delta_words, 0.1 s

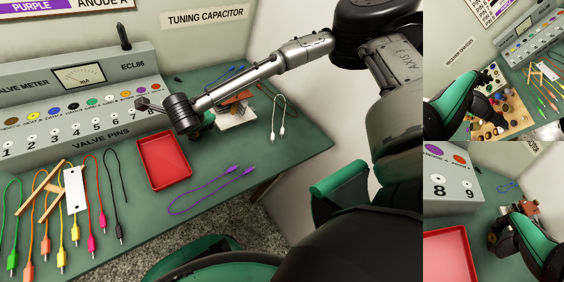R -22 438 335, 0 100 0, 31 0 95, 18, tips 14 30 124, 24 63 125, 5 64 125, -10 42 56, -22 41 51. L -454 190 -25, 0 100 0, 46 0 -89, 96, tips 15 12 123, 21 -106 124, 4 -106 125, -13 -107 122, -28 -104 102. Base. Head -28 47. Camera 1261, 6 81 58, 100 -7 0

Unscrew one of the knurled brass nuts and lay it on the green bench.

R down 6 tipaway 0 close 15t501511497i499493498m500494498r500500500l501499501 L right 0 B500500500
